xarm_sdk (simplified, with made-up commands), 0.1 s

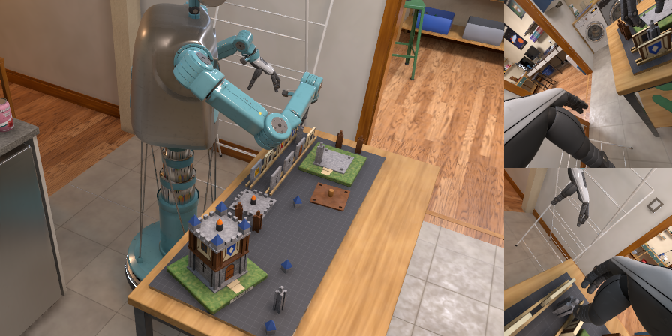R 473 7 121, -1 0 -100, 29 96 0, 32, tips 15 23 124, 24 70 125, 6 70 125. L 353 284 107, -4 0 -100, -100 0 4, 96, tips 15 12 123, 21 -106 124, 4 -106 125. Base. Camera 51 -1659 1059, 12 81 -57, 99 -9 7
right.set_servo_cartesian([473.0, 6.7, 120.6, -179.9, -0.3, 163.0])
right.set_gripper_position(283)
right.move_thumb(14.9, 23.4, 124.5)
right.move_index(24.0, 70.3, 125.2)
right.move_middle(6.4, 70.5, 125.2)
left.set_servo_cartesian([352.9, 284.1, 106.9, 177.6, 0.1, -90.0])
left.set_gripper_position(850)
left.move_thumb(15.1, 12.0, 123.1)
left.move_index(21.2, -105.7, 124.2)
left.move_middle(4.1, -106.2, 125.3)
base.move(0.0, 0.0, 0.0)

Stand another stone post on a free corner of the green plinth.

right.set_servo_cartesian([470.8, 7.0, 106.6, -179.9, -0.3, 162.6])
right.set_gripper_position(287)
right.move_thumb(14.6, 23.3, 124.5)
right.move_index(23.9, 69.5, 125.2)
right.move_middle(6.4, 69.6, 125.1)
left.set_servo_cartesian([352.8, 284.2, 107.1, 177.5, 0.0, -90.0])
base.move(-0.1, 0.1, 0.0)
